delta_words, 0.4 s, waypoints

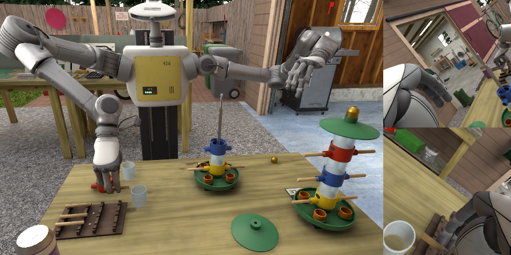R -218 439 547, 0 100 -1, 13 -1 -99, 4, tips 17 39 134, 25 59 135, 6 58 135, -11 44 67. L 354 200 771, -34 87 -37, 59 50 64, 66, tips 12 -10 134, 25 -92 136, 7 -92 135, -11 -44 72. Base. Camera 513, 1 41 91, 100 -1 0

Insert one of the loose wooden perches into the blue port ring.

R right 62 up 59 away 38 tipaway 0 close 4t502518493i498491496m499491496r500501495 L right 0 open 1t500500500i500500500m500500500r500500499 B500500500
